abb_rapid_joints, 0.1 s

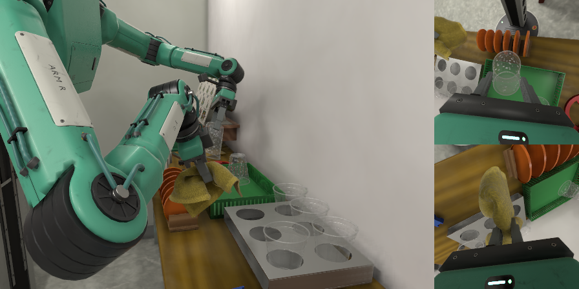R joints 30 35 -67 132 25 -82 81, 407 -43 194, 37 33 -87, -1 94 35, 16. L joints 62 64 -78 106 105 -80 42, 459 294 238, -32 -39 -86, -16 92 -36, 60. Torso joints 817. Base. Camera 347 -817 452, 11 97 -23, 99 -11 0
T_ROB_R: MoveAbsJ [29.6,34.7,-66.6,131.6,24.7,-82.1,80.8], vmax, fine, tool0;
T_ROB_R: g_MoveTo 16.3;
T_ROB_L: MoveAbsJ [61.5,64.5,-78.3,106.3,105.0,-79.9,42.2], vmax, fine, tool0;
T_ROB_L: g_MoveTo 59.7;
Set_torso [817.1];
Set_base [0.0,0.0,0.0];

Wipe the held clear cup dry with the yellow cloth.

T_ROB_R: MoveAbsJ [26.2,36.4,-66.0,134.8,17.5,-74.4,84.3], vmax, fine, tool0;
T_ROB_R: g_MoveTo 8.6;
T_ROB_L: MoveAbsJ [60.1,61.0,-77.3,102.1,112.7,-80.7,40.9], vmax, fine, tool0;
T_ROB_L: g_MoveTo 57.9;
Set_base [0.2,0.1,0.0];
